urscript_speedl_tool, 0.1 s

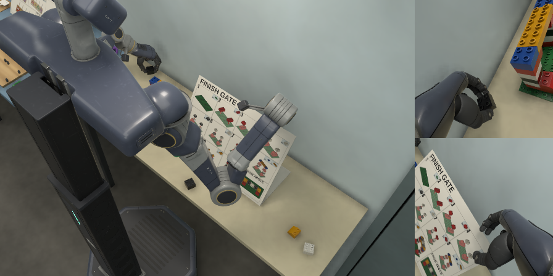R 195 1016 811, 1 100 0, 23 0 97, 42, tips 15 18 124, 23 75 125, 6 75 125, -10 40 66, -21 39 59. L -255 1252 1310, 2 100 3, -97 3 -23, 25, tips 15 -27 124, 23 -68 126, 6 -67 125, -10 -41 60, -21 -40 54. Base. Camera 1328, 0 80 60, 100 1 0

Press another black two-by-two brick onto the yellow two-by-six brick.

speedl(in_tool([0.000, 0.000, 0.000, 0.00, 0.00, 0.00]), a=5) # right
rq_move(143) # right
set_thumb([0.000, 0.000, 0.000]) # right
set_index([0.000, 0.000, 0.000]) # right
set_middle([0.000, 0.000, 0.000]) # right
set_ring([0.000, 0.000, 0.000]) # right
set_little([0.000, 0.000, 0.000]) # right
speedl(in_tool([0.103, -0.087, -0.161, 0.17, -0.20, -0.55]), a=5) # left
rq_move(227) # left
set_thumb([0.000, 0.000, 0.000]) # left
set_index([0.000, 0.000, 0.000]) # left
set_middle([0.000, 0.000, 0.000]) # left
set_ring([0.001, -0.009, -0.018]) # left
set_little([-0.003, -0.012, -0.020]) # left
set_base([0.000, 0.000, 0.00])
